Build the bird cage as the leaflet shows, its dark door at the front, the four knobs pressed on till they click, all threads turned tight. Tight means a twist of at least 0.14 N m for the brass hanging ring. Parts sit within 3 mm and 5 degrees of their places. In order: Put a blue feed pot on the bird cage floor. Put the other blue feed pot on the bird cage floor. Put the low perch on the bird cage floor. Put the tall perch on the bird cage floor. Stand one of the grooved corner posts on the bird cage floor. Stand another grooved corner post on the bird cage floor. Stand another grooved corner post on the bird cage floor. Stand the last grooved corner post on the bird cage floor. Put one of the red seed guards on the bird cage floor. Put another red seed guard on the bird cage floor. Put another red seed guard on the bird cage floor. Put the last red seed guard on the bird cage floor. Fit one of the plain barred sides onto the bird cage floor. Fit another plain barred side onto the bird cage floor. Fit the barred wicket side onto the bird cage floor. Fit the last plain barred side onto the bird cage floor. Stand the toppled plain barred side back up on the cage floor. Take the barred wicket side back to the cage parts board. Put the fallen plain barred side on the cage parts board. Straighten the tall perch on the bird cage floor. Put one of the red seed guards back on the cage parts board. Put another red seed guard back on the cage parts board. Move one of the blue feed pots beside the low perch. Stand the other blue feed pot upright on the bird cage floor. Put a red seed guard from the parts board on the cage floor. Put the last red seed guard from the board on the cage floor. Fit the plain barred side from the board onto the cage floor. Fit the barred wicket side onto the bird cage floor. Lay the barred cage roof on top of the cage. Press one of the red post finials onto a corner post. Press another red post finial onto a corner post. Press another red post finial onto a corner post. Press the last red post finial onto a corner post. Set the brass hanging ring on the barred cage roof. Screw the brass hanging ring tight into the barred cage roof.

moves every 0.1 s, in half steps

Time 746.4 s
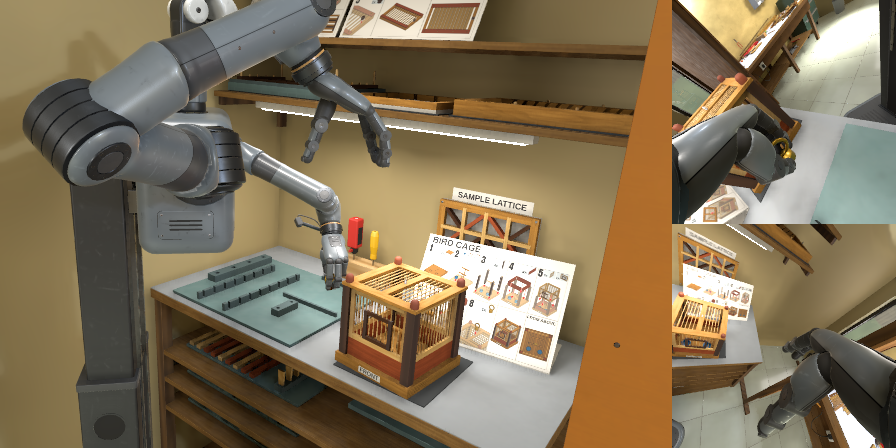C517 R503538470500600500598500521096t517487622i529606623m506607625r482607621e431524397 L503649603500600500469500595012t517468623i525438625m506440624r486457556e420564642

L550416460499482502500
L551420458497482500500e524478505
L553424455498484499500
L559430451498484499500
L564440448498482499500
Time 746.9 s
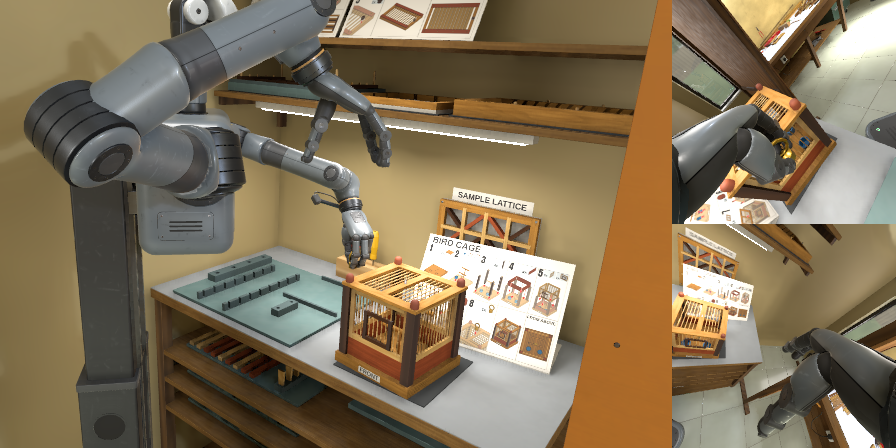C517 R503538469500600500598500521096t517487622i529606623m506607625r482607621e431524397 L518629591500600499453501588012t517468623i525438625m506440624r486457556e427560643

L573452445500482500500
L579464441500484500500
L581472438500486500500
L581476438500486500500
L579484441501488498500
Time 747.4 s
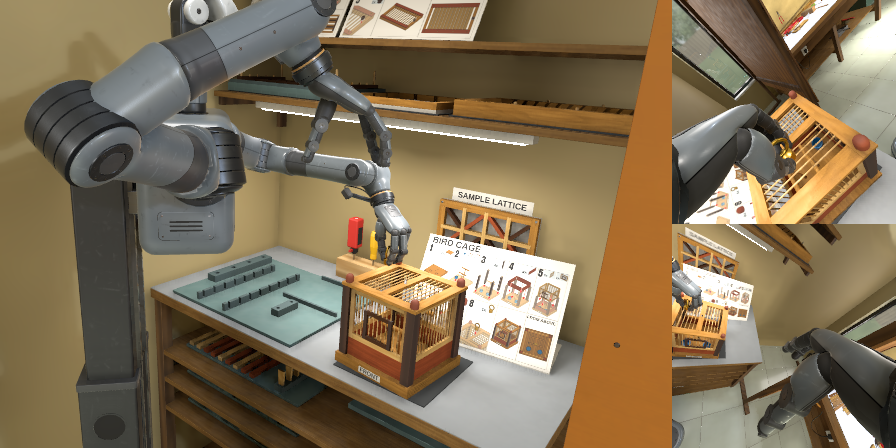C517 R503538470500600500598500521096t517487622i529606623m506607625r482607621e431524397 L540620574499600499441500581012t517468623i525438625m506440624r486457556e447569637

L571498445501490498500
L550514460501492498500
L524526481
L507526498
hold
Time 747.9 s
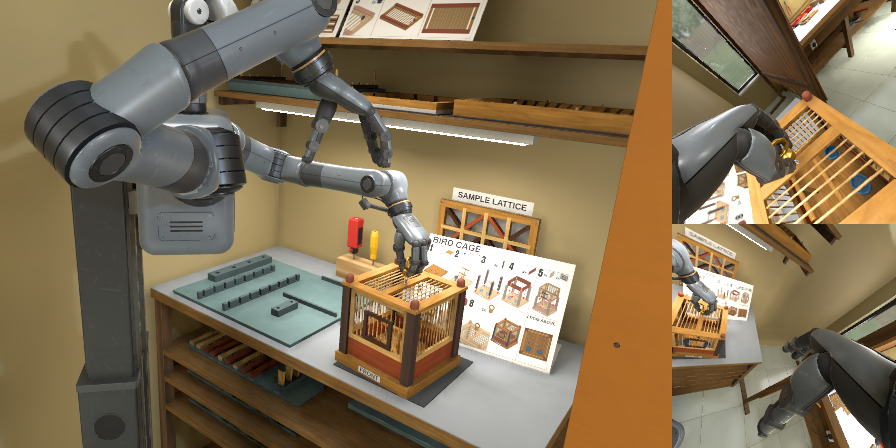C517 R503538469500600500598500521096t517487622i529606623m506607625r482607621e431524397 L550624567499600500438499578012t517468623i525438625m506440624r486457556e458575630

hold
L498500499
hold
hold
hold
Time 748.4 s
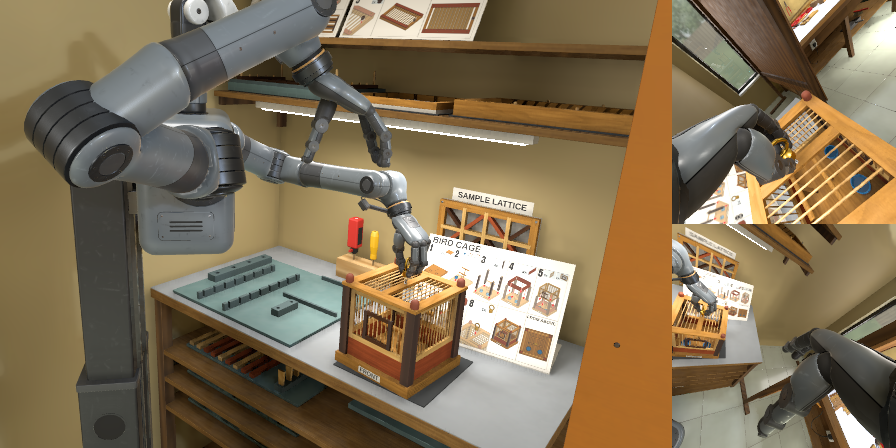C517 R503538469500600500598500521096t517487622i529606623m506607625r482607621e431524397 L550624567500600500438500578012t517468623i525438625m506440624r486457556e458575630

hold
Le500490503
Le507466510
Le511446516
Le514434515
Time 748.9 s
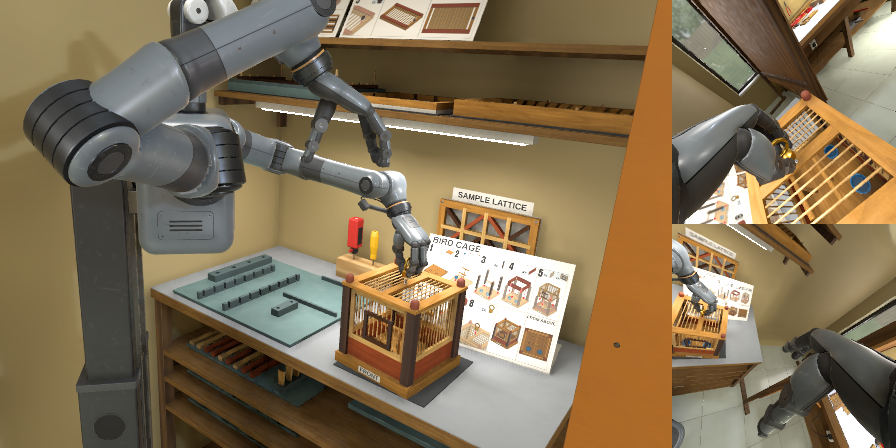C517 R503538470500600500598500521096t517487622i529606623m506607625r482607621e431524397 L549624567500600500438500578012t517468623i525438625m506440624r486457556e459568632

Le517432510
L500498500e514432508
Le516438502
Le517442498
L498500499e515440496
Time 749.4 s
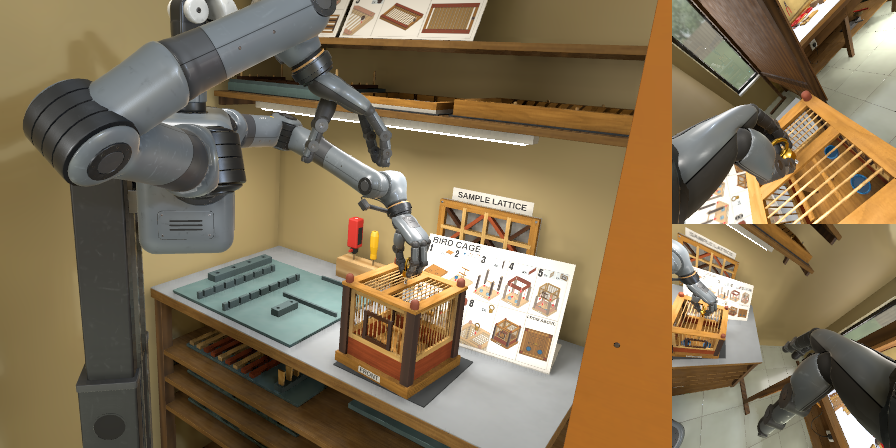C517 R503538470500600500598500521096t517487622i529606623m506607625r482607621e431524397 L550624567500600500438500578012t517468623i525438625m506440624r486457556e464551633

Re503502500 Le517442490
Le520448487
L500500500499500502500t501486496e519446484
Le516456485
L500498500
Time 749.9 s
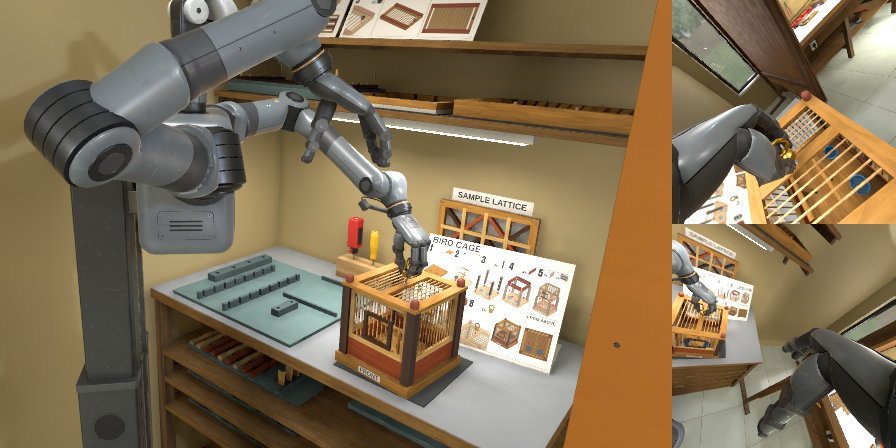C517 R503538469500600500598500521096t517487622i529606623m506607625r482607621e431524397 L550624567499600500438500578012t516468623i525438625m506440624r486457556e468536630

hold
hold
L499506502
L499512502500498500500
L499516502
L499514502
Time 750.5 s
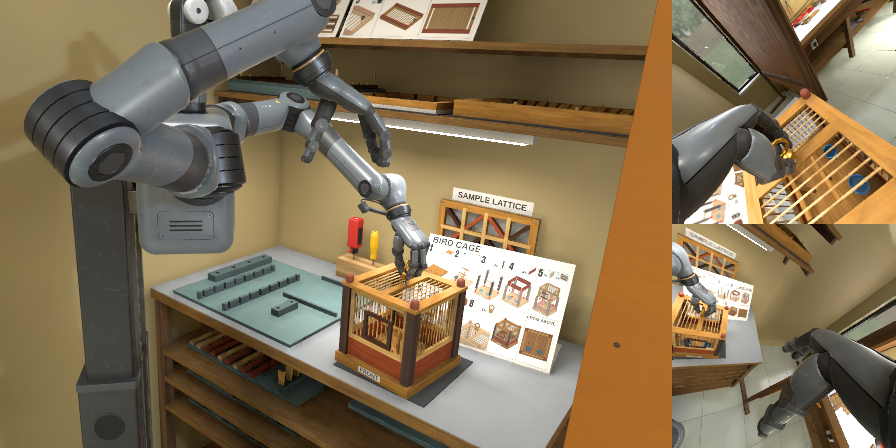C517 R503538470500600500598500521096t517487622i529606623m506607625r482607621e431524397 L549627568499600500437500578012t516468623i525438625m506440624r486457556e469537630

L500514500
L500514500
hold
L498502499
hold
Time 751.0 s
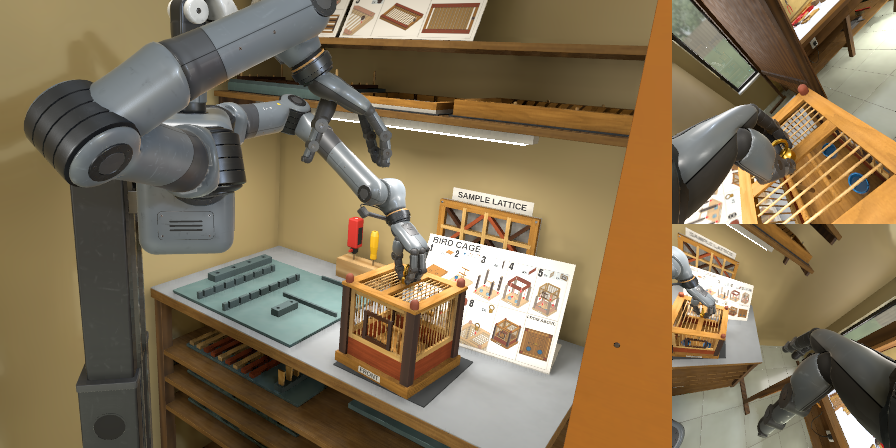C517 R503538470500600500598500521096t517487622i529606623m506607625r482607621e431524397 L549629568499600500437500578012t516468623i525439625m506441624r486457556e469538630

hold
L500500500501520498500
L500500503502542497500
L500500503503558500500
L499500502502568501500
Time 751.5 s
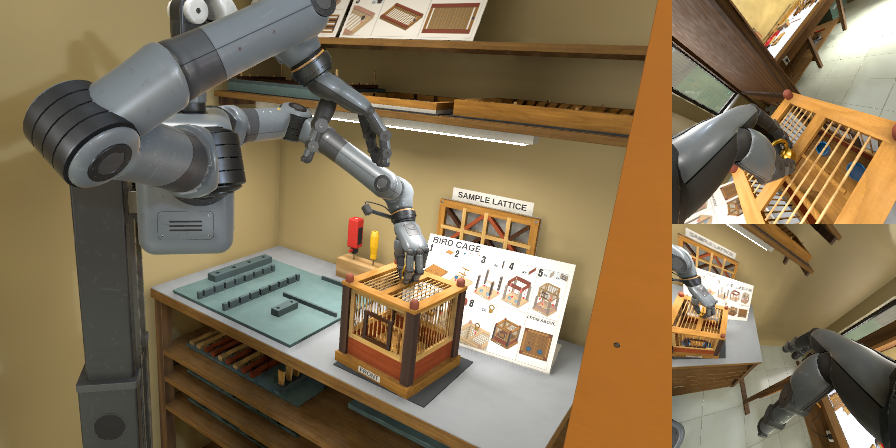C517 R503538469500600500598500521096t517487622i529606623m506607625r482607621e431524397 L549629568501600501466499594012t516468623i525439625m506441624r486457556e471543629

L500500500500574500500e532538474
L502500501500576500500
L502500501502574501500
L502500501502572501500e545520449
L502500501502564501500
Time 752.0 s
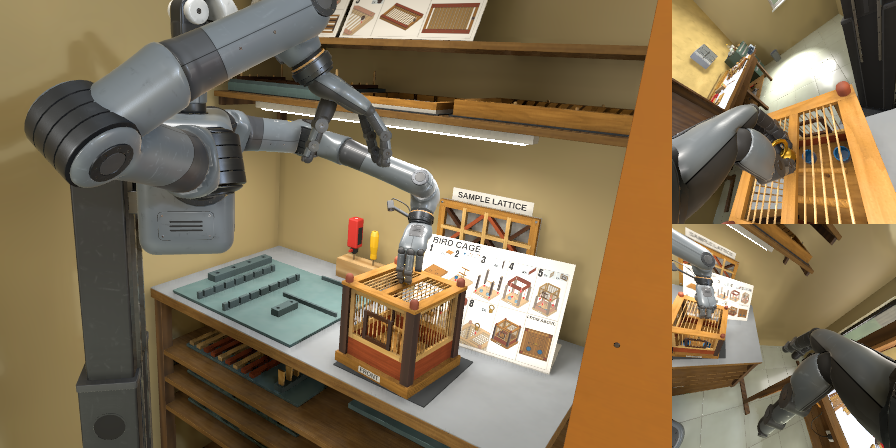C517 R503538469500600500598500521096t517487622i529606623m506607625r482607621e431524397 L549629568500600500534500594012t516468623i525439625m506441624r486457556e481552619

L502498501502550501500
L500498500500528500500
hold
hold
L499498502503500500500
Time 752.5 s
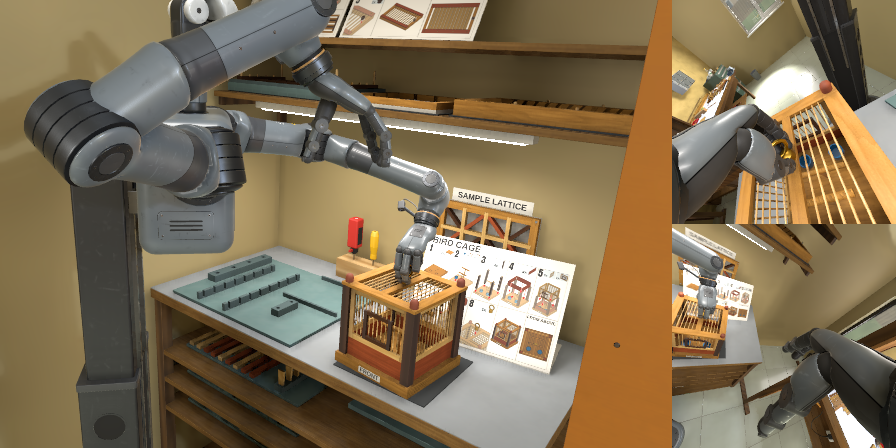C517 R503538470500600500598500521096t517487622i529606623m506607625r482607621e431524397 L549629568500600500551500586012t516468623i525439625m506441624r486457556e486554613

hold
hold
Lt499499500i500499500m500497500
hold
Lt499498500m500497500
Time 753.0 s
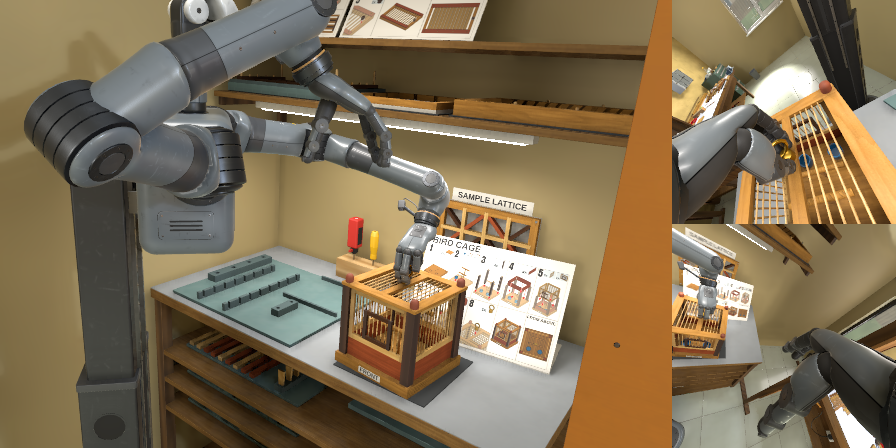C517 R503538469500600500598500521096t517487622i529606623m506607625r482607621e431524397 L549629568500600501551499586016t516469624i525437625m506438624r486457556e486554613

Lt500496499i500501500m500497499
L500500500t500495499i500503500m500497500
Lt501494498i500504499m500497499
Li500505499m500496500
Li499506498m500496500
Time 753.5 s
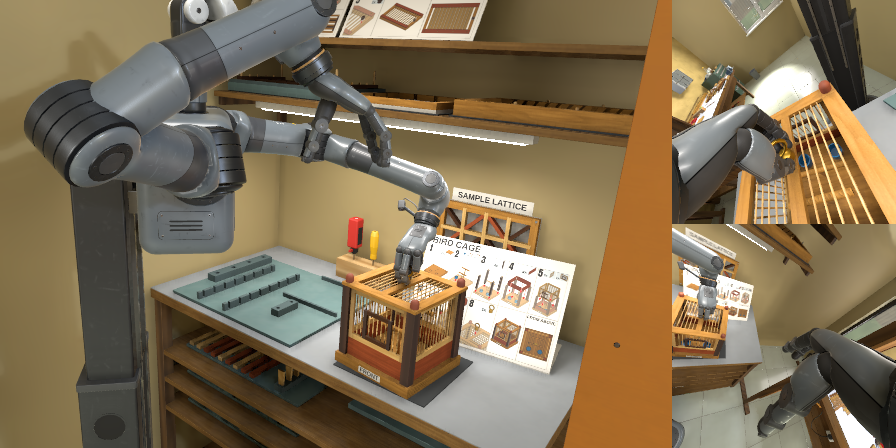C517 R503538470500600500598500521096t517487622i529606623m506607625r482607621e431524397 L549629568500600501551499586016t516468623i525437625m506433624r486457556e486554613

hold
hold
hold
L504484498500484500500
L506468495500468500500e484476525
L505464496498450499500t500499500i500501500m500494501e469468542
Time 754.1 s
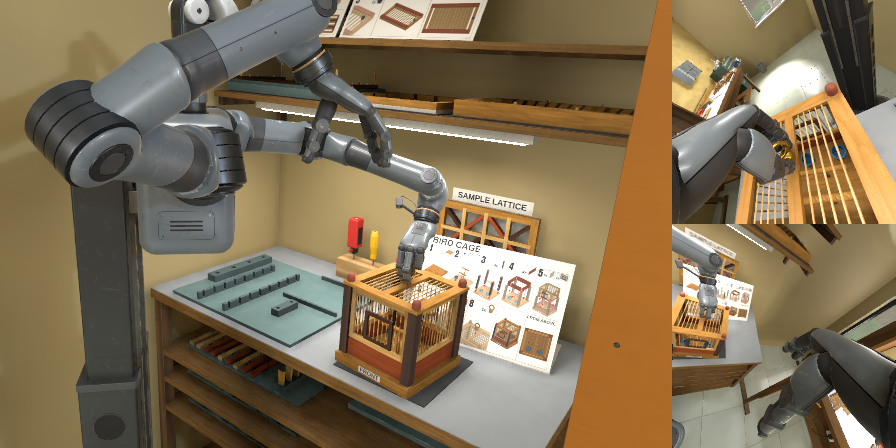C517 R503538469500600500598500521096t517487622i529606623m506607625r482607621e431524397 L550626568500600501540499592014t516466623i525439624m506431624r486457556e484552615

L502472501498430499500i500499500e455468554
L498476503500412500500t499503501m500494501e442460561
L496474505500400500500m500494500e438444556
L498478503498412499500m500494500
L499484502498430499500m500494500
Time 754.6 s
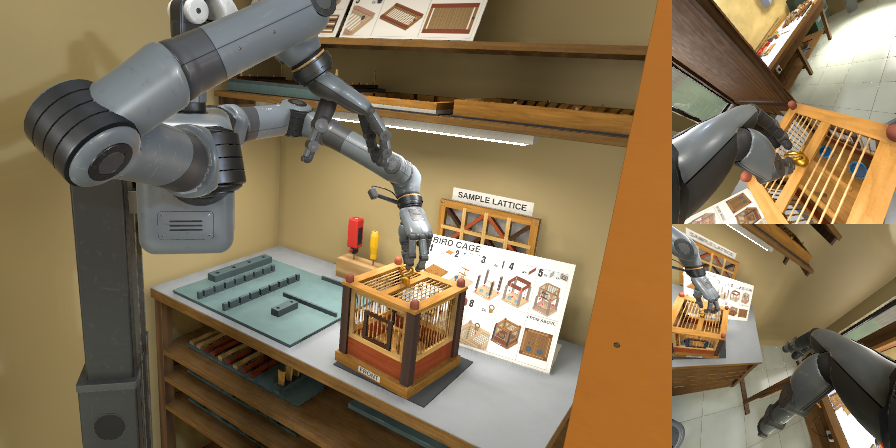C517 R503538470500600500598500521096t517487622i529606623m506607625r482607621e431524397 L551619569500600501464499593021t516468623i525438624m506421625r486457556e470539629

L500492500498440499500m500494500e476446509
L500492500498444499500m500494500
L498494499500446500500m500494500
L496498499500448500500m500494500e478512516
L496500499498448499500m500495500e474552525
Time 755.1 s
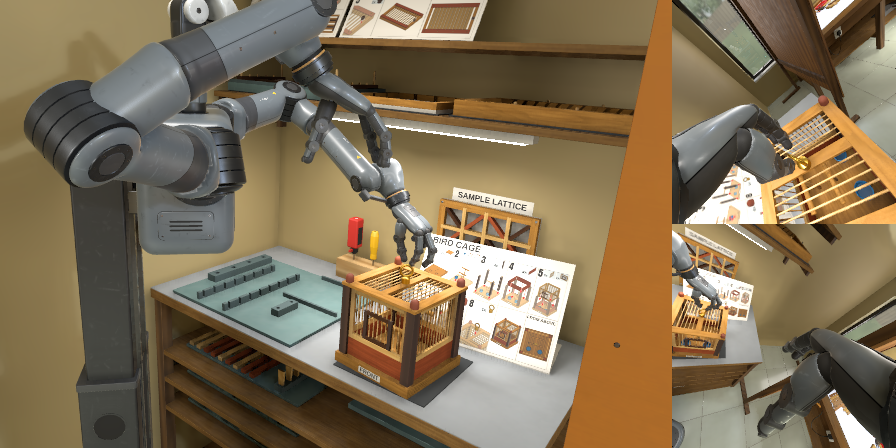C517 R503538469500600500598500521096t517487622i529606623m506607625r482607621e431524397 L550617568500600501421499562026t516468623i525438624m506412625r486457556e465531631

L499502504498448499500e479564522
L500502503500436500500e486572515
Re499498502 L499502502500412500500
L498500499501394498500
L500496497501388498500
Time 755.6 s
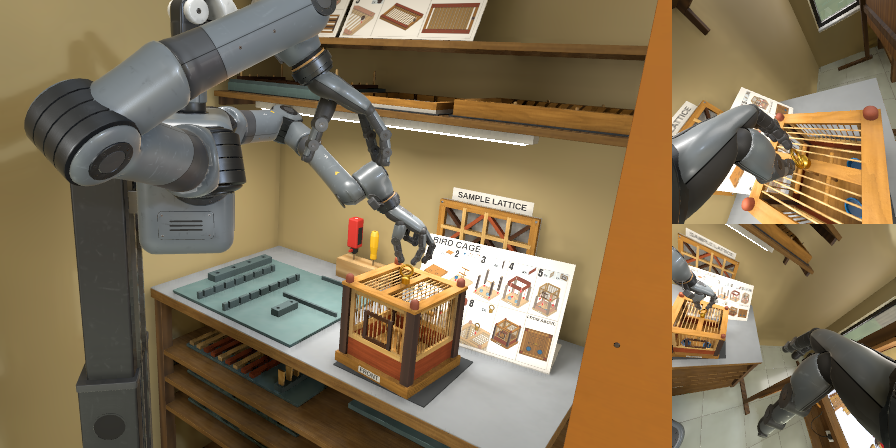C517 R503538470500600500598500521096t517487622i529606623m506607625r482607621e431524397 L550617569500600500400500493028t516468623i525438624m506409625r486457556e465547633

L498502496500386500500
L500500497502386501500e578524436
L497506498502394501500
L498516496504408501500e559526434
L497528498503438502500
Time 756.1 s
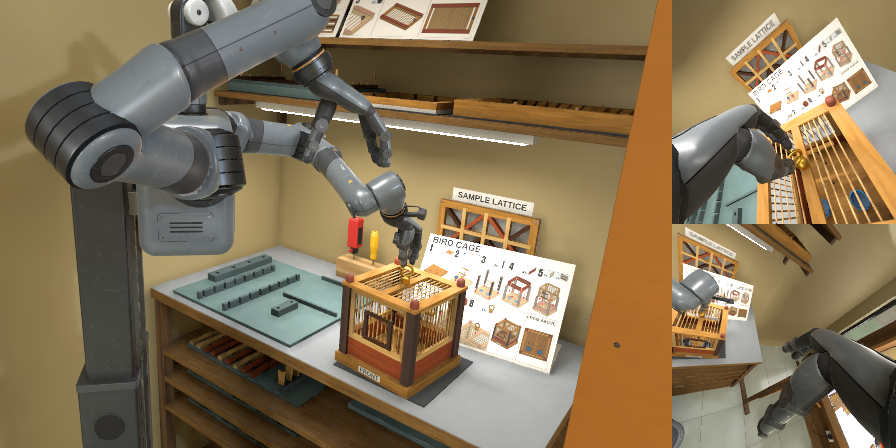C517 R503538469500600500598500521096t517487622i529606623m506607625r482607621e431524397 L549619568501600500452500412028t516468623i525438624m506409625r486457556e482556618

L498528499502478501500
L499524502502514501500
L498512503502542501500
L499504504499566502500
L500502503499592502500
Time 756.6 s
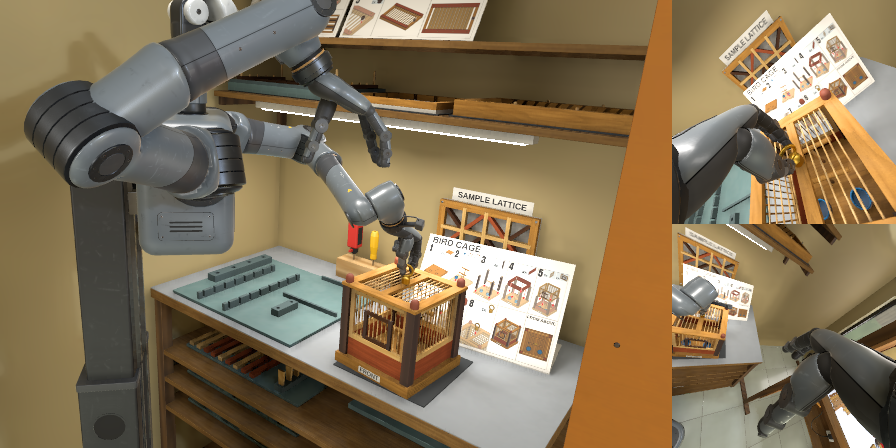C517 R503538469500600500598500521096t517487622i529606623m506607625r482607621e431524397 L549624568500600501437501423028t516468624i525438624m506409625r486457556e479556620

L502500501500608500500
L502500501500614500500t500499500
L502502501498614499500t500498499i500502500e442460544
L502500501498610499500i500503500
L503500502497602500500t500499499
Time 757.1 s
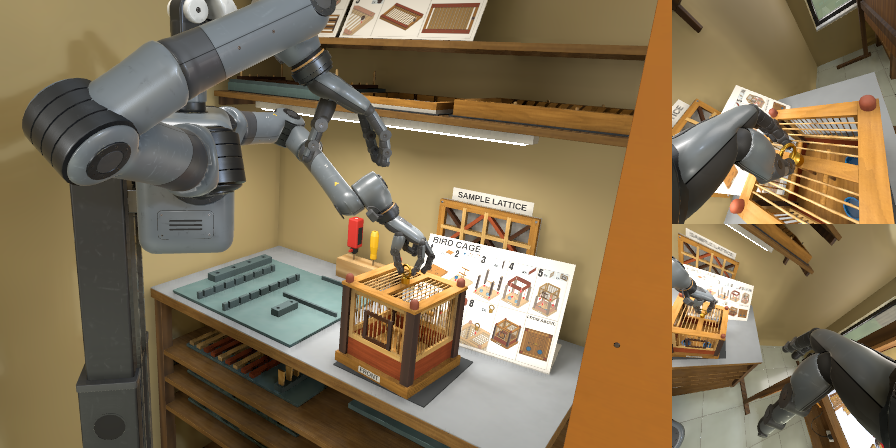C517 R503538470500600500598500521096t517487622i529606623m506607625r482607621e431524397 L550624568500600502401500516027t516467623i525438625m506409625r486457556e464547633

L504500501497580500500t500499499
L504496501498560499500
L503496500500552500500
L503496500500550500500
L502498501500550500500
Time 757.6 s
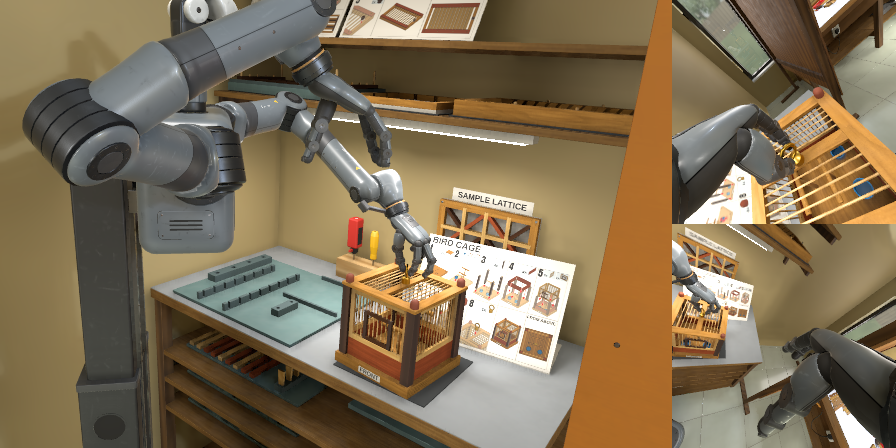C517 R503538469500600500598500521096t517487622i529606623m506607625r482607621e431524397 L550624568501600501428500570027t517467622i525440625m506409625r486457556e467536631

L500498500500552500500t499499501i500498500e510532497
L500498497500556500500t499498501i500497500e510562500
Re502500501 L500500500500556500500e511568496
L501500498502570501500t500497501i500498500e524570481
L501500498502594501500t500498500
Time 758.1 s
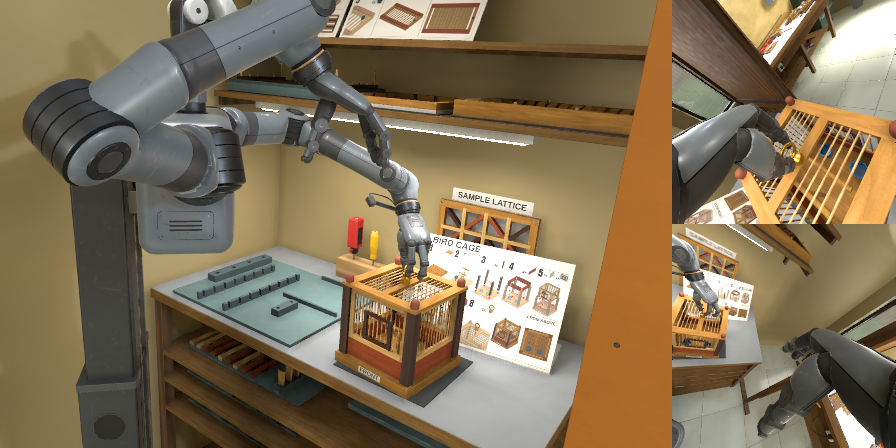C517 R503538470500600500598500521096t517487622i529606623m506607625r482607621e431524397 L551624568501600501475499597027t517466624i525436625m506409625r486457556e471549629

L501500496500610503500t500500499i500502499
L501500496500616503500
L501500496502608501500e571512411
L498500496503590502500
L496494499
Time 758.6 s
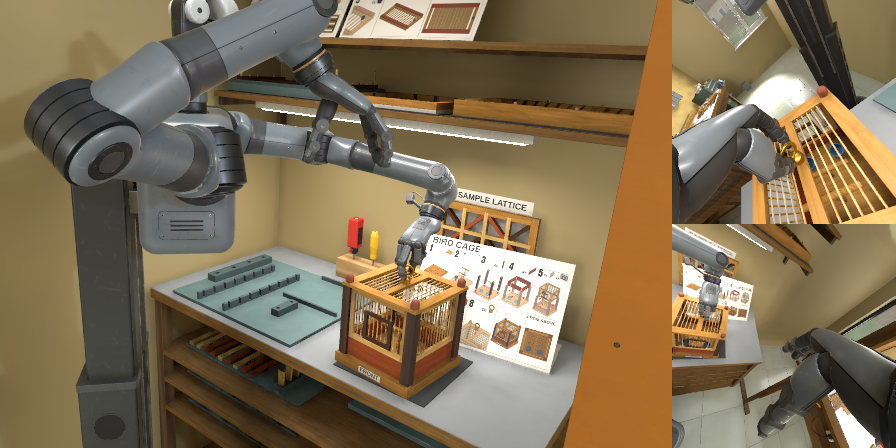C517 R503538469500600500598500521096t517487622i529606623m506607625r482607621e431524397 L551624567501600499567500574027t517467623i525437624m506409625r486457556e488556608

L498488503502482501500
L499480504503430500500t499501501i500501501e458484563
L498476506502400501500t499501500e437476585
L497476508500388500500e420470590
L498482506498386499500e419462579
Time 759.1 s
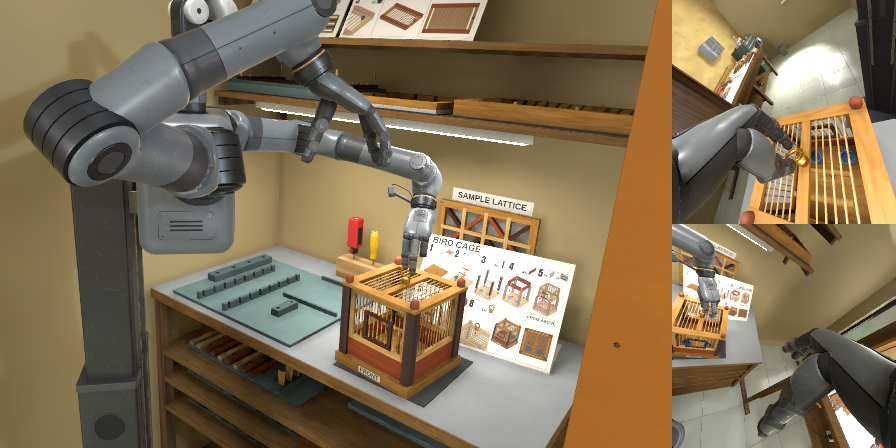C517 R503538470500600500598500521096t517487622i529606623m506607625r482607621e431524397 L551619568500600502511498599027t516468623i525439625m506409625r486457556e477551623

L498488503498394499500
L497494500498412499500
L498498499498426499500
L500500500498430499500
L499502502498432499500e472510517
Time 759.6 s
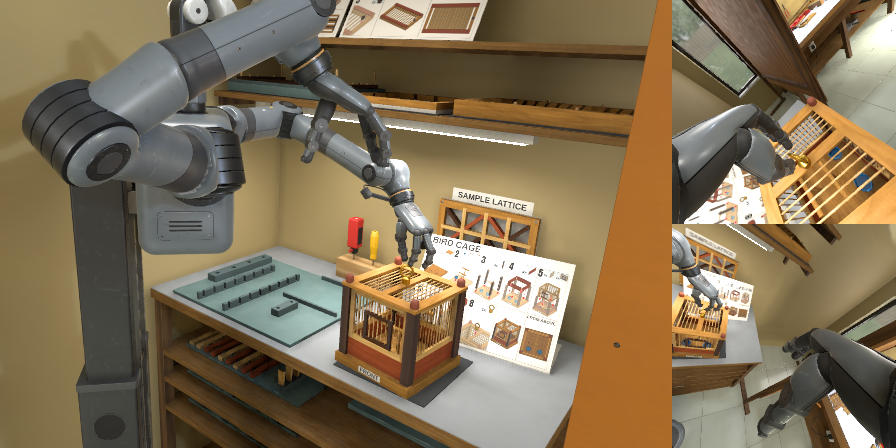C517 R503538469500600500598500521096t517487622i529606623m506607625r482607621e431524397 L551617569500600501434499575028t516468623i525439625m506409625r486457556e464542633

Re499498502 L497502500498434499500e471546516
L497500500500432497500e478564509
L497500500501418498500
L499500502501404498500
L500500500501394498500
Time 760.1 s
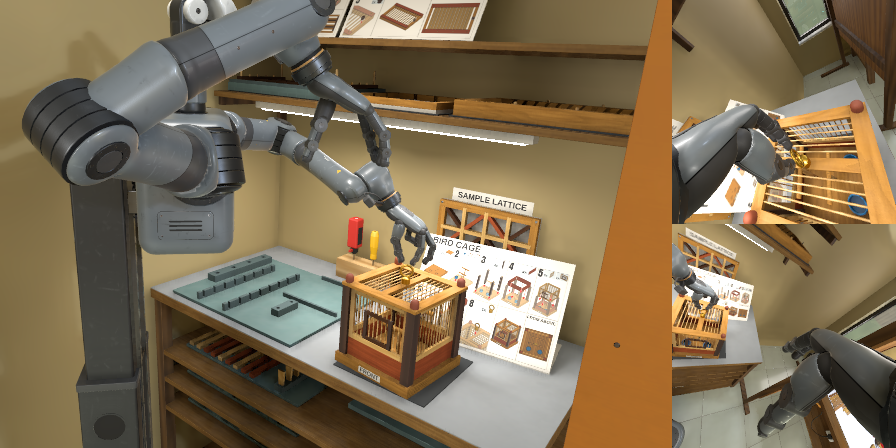C517 R503538470500600500598500521096t517487622i529606623m506607625r482607621e431524397 L550617569500600500401500511028t516468623i525439625m506409625r486457556e460556635

L500500497501386498500
L500500497501384498500e569546441
L500500497503384500500
L498508499502394501500
L498518496502412501500
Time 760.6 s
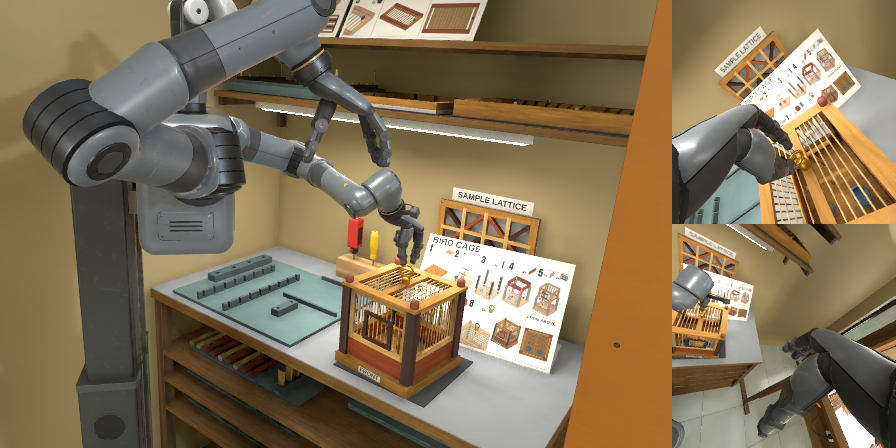C517 R503538469500600500598500521096t517487622i529606623m506607625r482607621e431524397 L549618568501600499441500419028t516468623i525439625m506409625r486457556e476569619

L497526498504444501500
L497528500504484501500
L498522503502520501500
L499510504500546500500
L500502503500572500500
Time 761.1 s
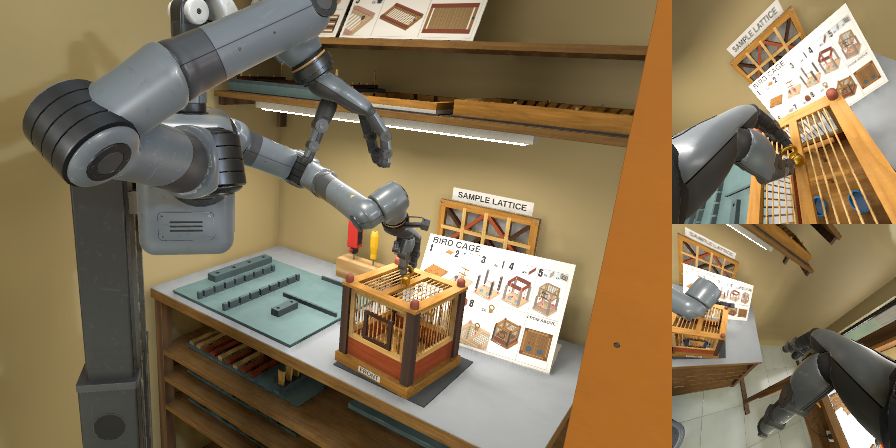C517 R503538469500600500598500521096t517487622i529606623m506607625r482607621e431524397 L549624568500600501447501415028t516468623i525439625m506409625r486457556e477573617

L500500503500596500500
L500500503500612500500e438450571
L502500501500616500500t500499500i500499500
L502500501500614500500t500497500i500498500
L502500501498610499500t500495500i500497500e463448533
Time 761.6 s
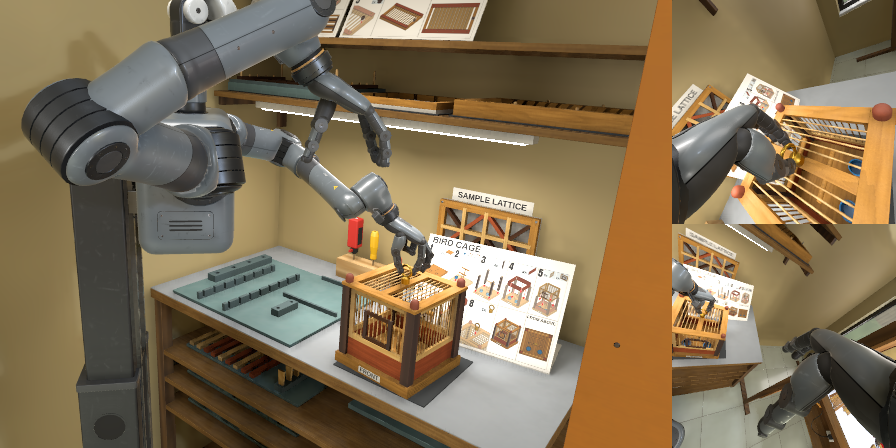C517 R503538470500600500598500521096t517487622i529606623m506607625r482607621e430524397 L550624568500600502400500500028t517468623i525437625m506409625r486457556e462561632

L503498502497600500500t500495499
L504498501497584500500t500497499i500501499
L504498501498574499500t499502500i500505499
L504498501500570500500
L503498500500570500500
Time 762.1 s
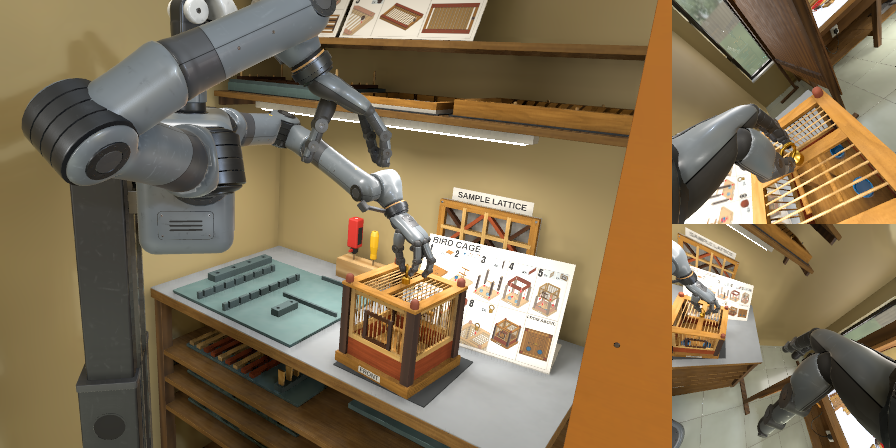C517 R503538469500600500598500521096t517487622i529606623m506607625r482607621e430524397 L550624569500600501430499572026t517466623i525437625m506409625r486457556e463548634

L501498498500570500500e529518481
L501496498499572502500e527552477
L500498500499584502500
L501498498500600503500
L501498496500610503500
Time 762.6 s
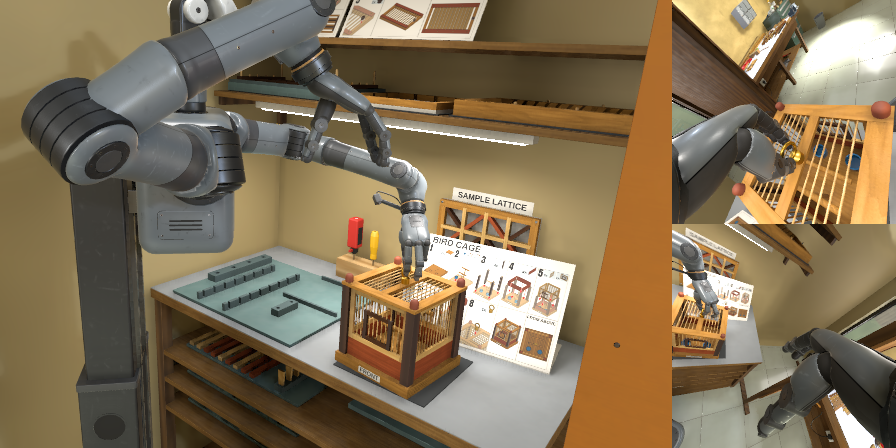C517 R503538470500600500598500521096t517487622i529606623m506607625r482607621e430524397 L551624569501600501499499600027t517467623i525438625m506409625r486457556e474557625

L500498493500616503500t499501500i500501500
L498498493500604503500e572496414
L496498495500588503500
L497498498502558501500
L497498500502524501500t500500499
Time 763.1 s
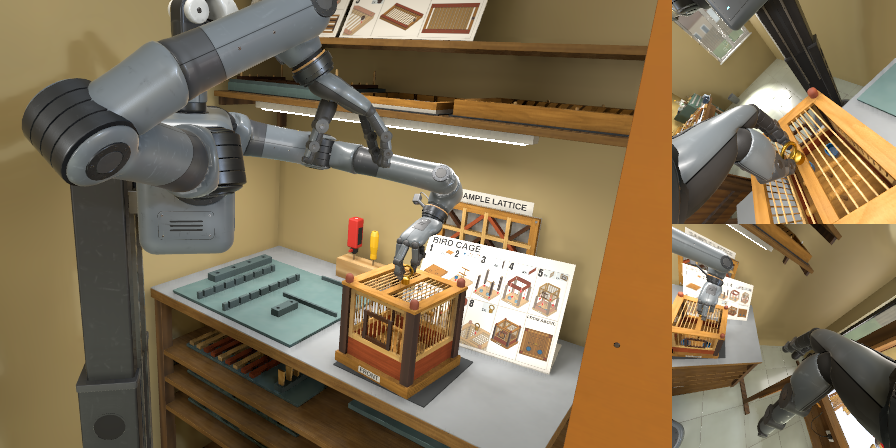C517 R503538469500600500598500521096t517487622i529606623m506607625r482607621e430524397 L551624567500600500575499566028t516469624i525439625m506409625r486457556e489558606

L497498500i500500499
Lt500499499i500499500
Lt500496499
L500498500
L500494500500478500500e491494518
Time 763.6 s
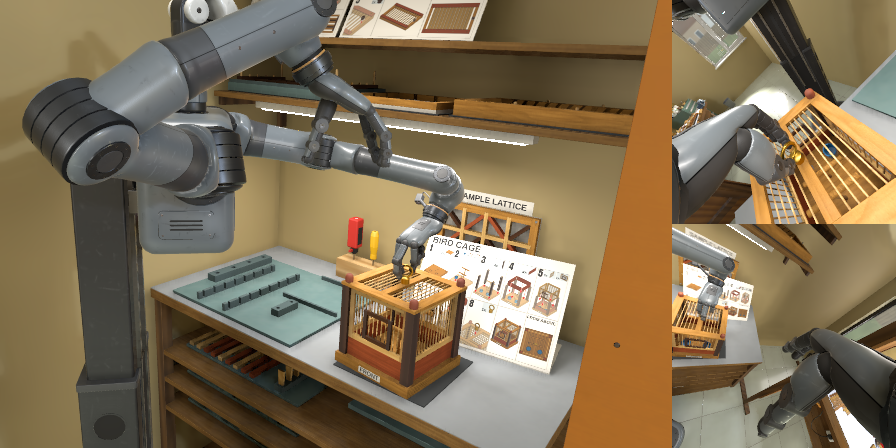C517 R503538470500600500598500521096t517487622i529606623m506607625r482607621e430524397 L551624567500600501576499565028t517467623i525438625m506409625r486457556e490558605

L500488500500446500500
L498480503498416499500t499501501i500501500e451488576
L496474505498396499500e429478592
L496476505498386499500
L498482503498384499500
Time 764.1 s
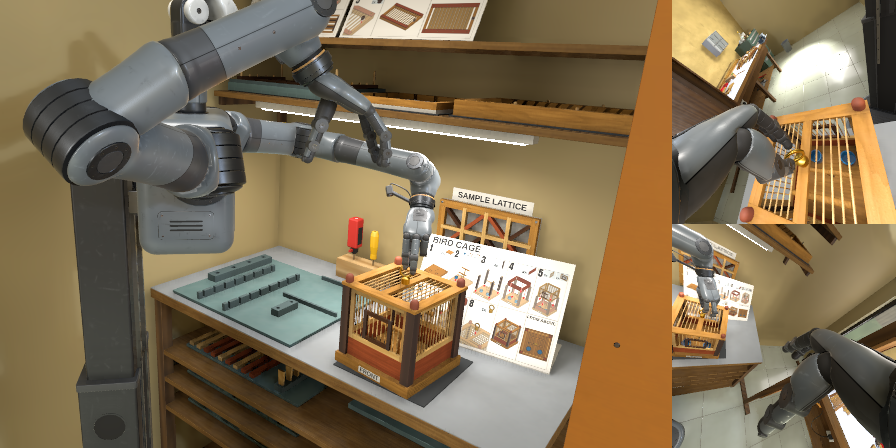C517 R503538470500600500598500521096t517487622i529606623m506607625r482607621e431524397 L551619568500600502506498600027t516468623i525438625m506409625r486457556e475554624

L499490502498398499500
L498494499497414498500e450464537
L500498497497422498500
Re503500500 L500500500498426499500e468490519
L498500499498428499500e469530515
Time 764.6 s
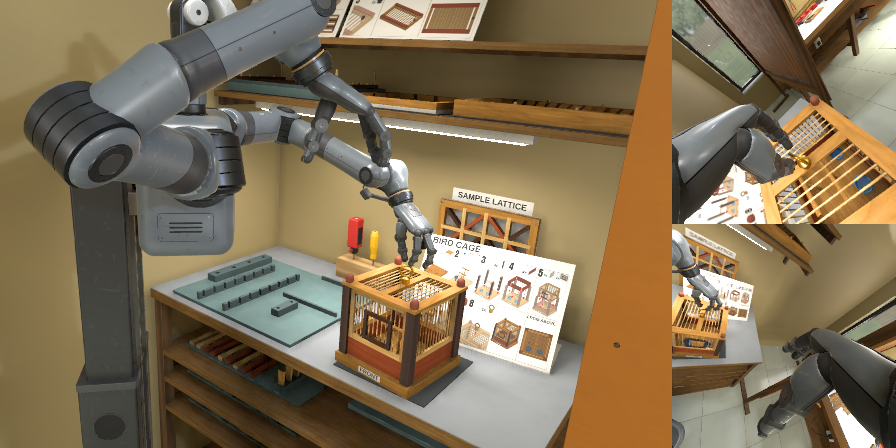C517 R503538469500600500598500521096t517487622i529606623m506607625r482607621e431524397 L551617569500600501430499572028t516468623i525438625m506409625r486457556e462547634

L496502499498428499500
L497502500500422497500
L498500499501410498500
L498500499501398498500
L500500497501390498500
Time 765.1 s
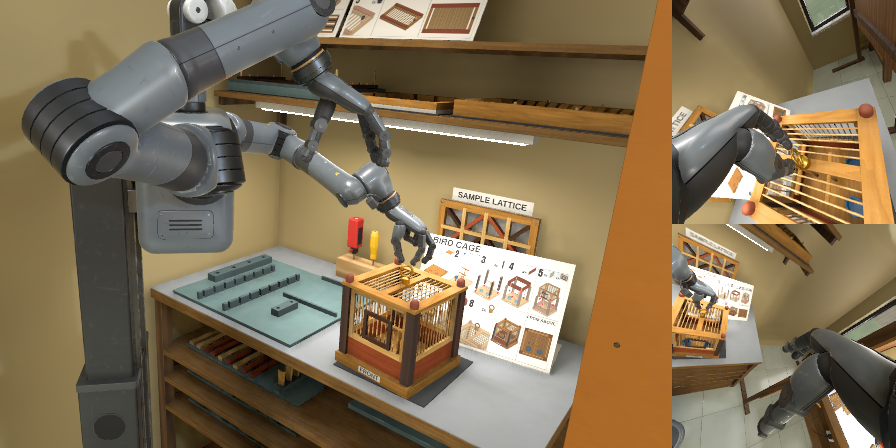C517 R503538470500600500598500521096t517487622i529606623m506607625r482607621e431524397 L549617569500600500400500499028t516468623i525438625m506409625r486457556e461559633

L500500497501384498500
L500500497501384498500
L498502496503388500500e570544422
L498514496502404501500
L500524497502430501500e532548437
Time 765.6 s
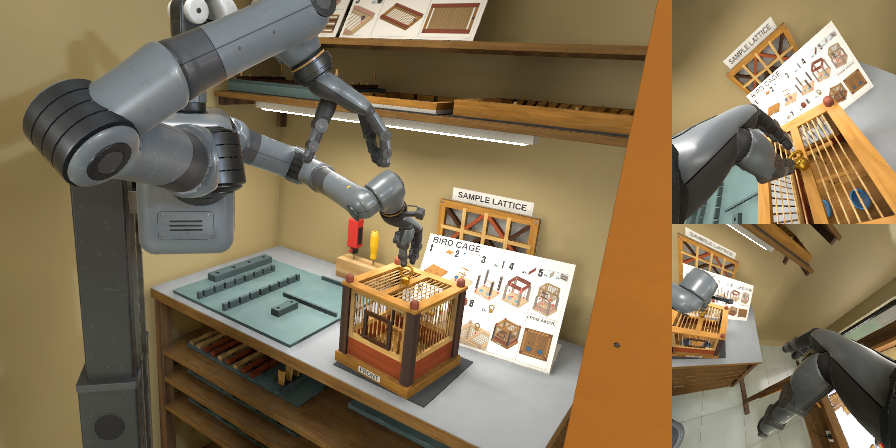C517 R503538469500600500598500521096t517487622i529606623m506607625r482607621e431524397 L549618568501600499449500414028t516468623i525438625m506409625r486457556e477572616

L498528499e511534466
L497526500503506502500e496508499
L498514503502536501500e485486526
L499504504500562500500
L500500503500588500500
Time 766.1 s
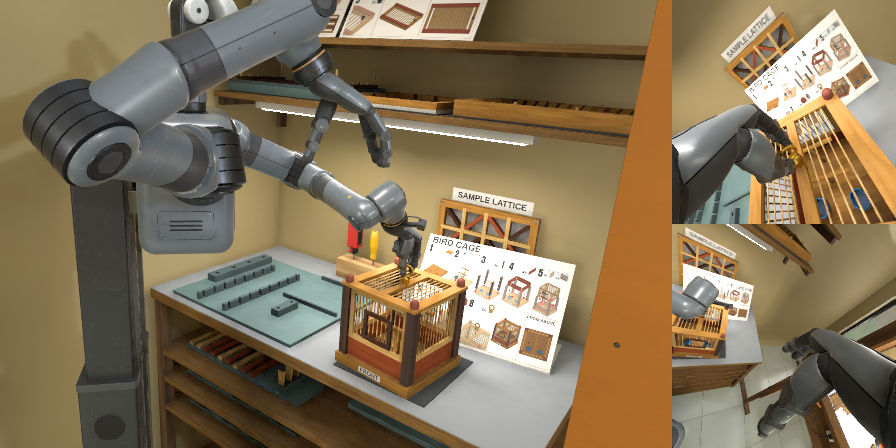C517 R503538469500600500598500521096t517487622i529606623m506607625r482607621e431524397 L549624568500600501439501420028t516468623i525438625m506409625r486457556e475574618

L500502503500606500500
L502500501500616500500e435448571
L502500501500616500500t500499500
L502500501497612500500t500498499i500501499
L503500500497606500500t500499499e475442527
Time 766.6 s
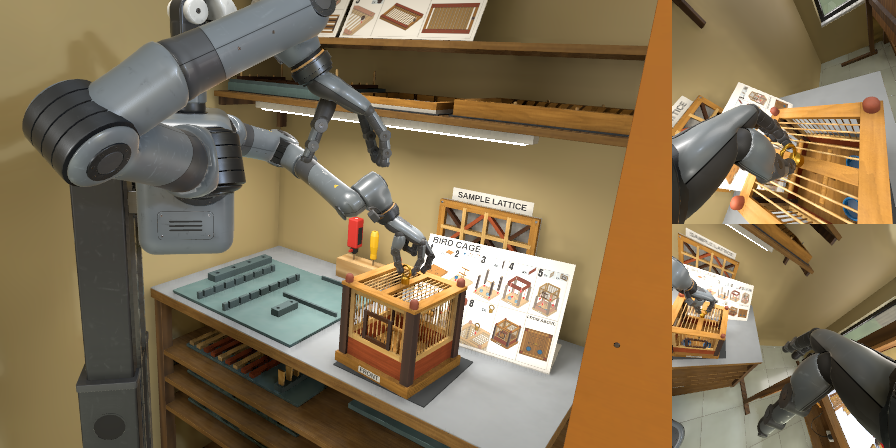C517 R503538470500600500598500521096t517487622i529606623m506607625r482607621e431524397 L550624568499600501401499512028t516468623i525438625m506409625r486457556e461561633

L504498501498592499500
L504498501498578499500t500499499i500502500
L503498500498572499500t500498499
L502496501500572500500
L503496500499572502500
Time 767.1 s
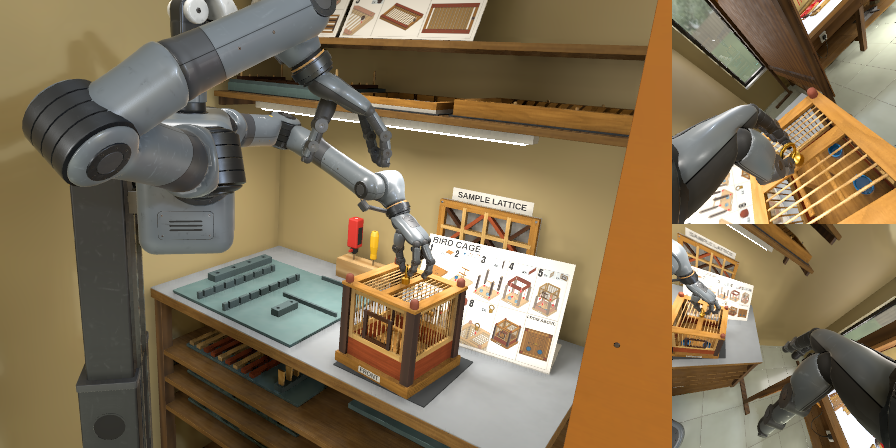C517 R503538469500600500598500521096t517487622i529606623m506607625r482607621e431524397 L550624569501600502437499578027t517467622i525438625m506409625r486457556e464550633

L502496497499574502500e533538475
L502498497499586502500e539562464
L500498497499602502500
L499498494499614502500
L500498493502618501500
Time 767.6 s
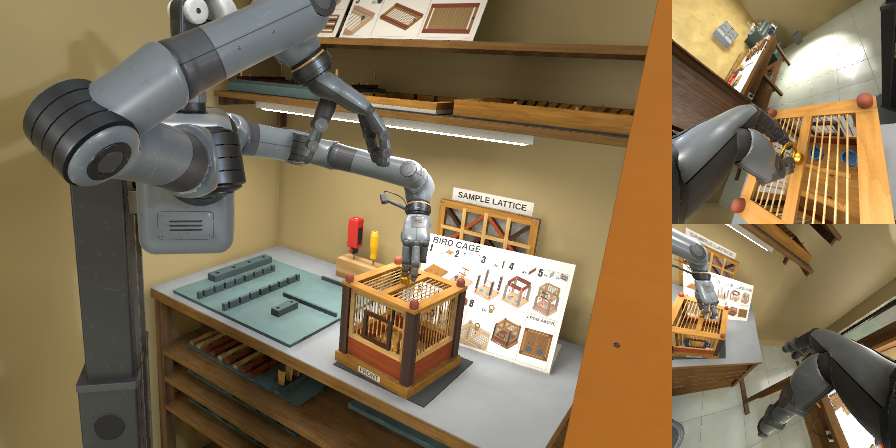C517 R503538470500600500598500521096t517487622i529606623m506607625r482607621e431524397 L551624568501600501519499598026t517466622i525438625m506409625r486457556e477560621

L500498493502606501500
L499498494500588503500
L497494498500540503500e527490463
L497486500502476501500
L498478503500426500500t499501502i500499500
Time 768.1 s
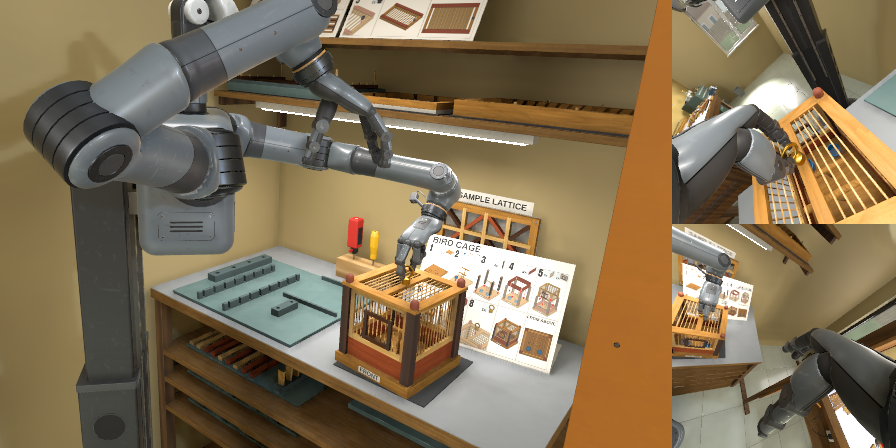C517 R503538469500600500598500521096t517487622i529606623m506607625r482607621e431524397 L551623567500600501563499578026t517466622i525439625m506409625r486457556e487560610

L498474506498400499500i500499500
L498476506498388499500e419478589
L498480503498384499500t500501500
L497488500497392500500
L498494499497410500500
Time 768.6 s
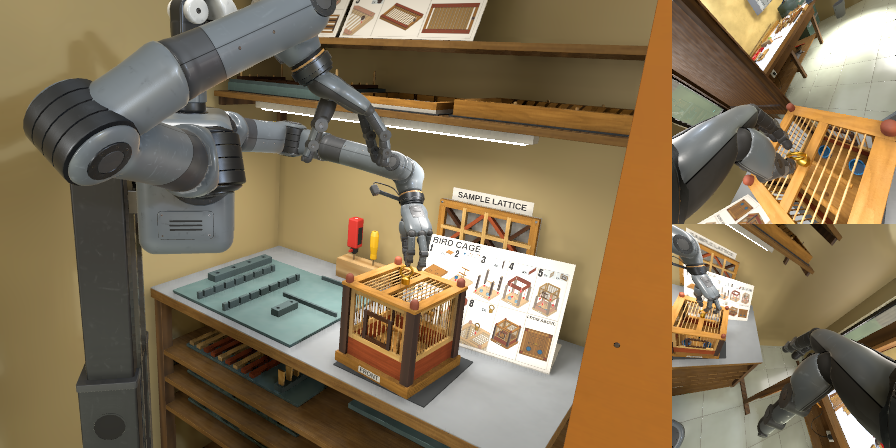C517 R503538470500600500598500522096t517487622i529606623m506607625r482607621e431524397 L551617569500600502468499595028t516468624i525438625m506409625r486457556e467554631

L498500499498418499500
L498502499498420499500
L498500499498422499500e469516515
L498500499500422497500
L497502500500412497500
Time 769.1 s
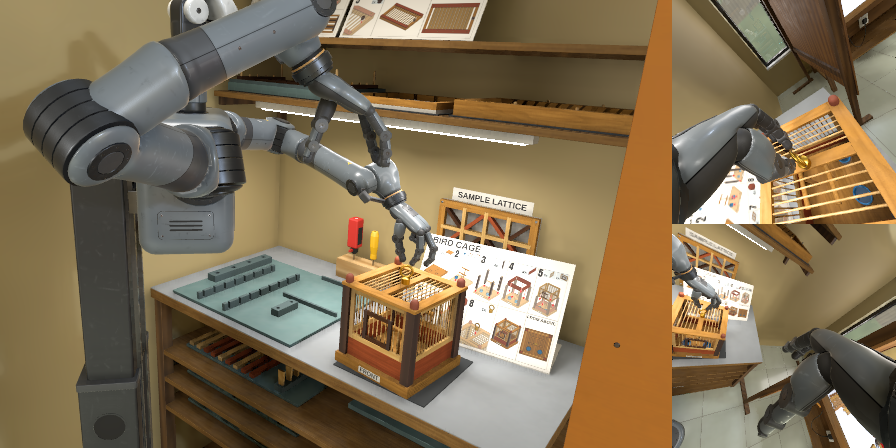C517 R503538470500600500598500521096t517487622i529606623m506607625r482607621e431524397 L550617569500600501411499546028t516468624i525438625m506409625r486457556e459555635

L498502499501402498500
L500500497501394498500
L500500497501388498500
L500500497500384500500e567544440
L498500499502384501500
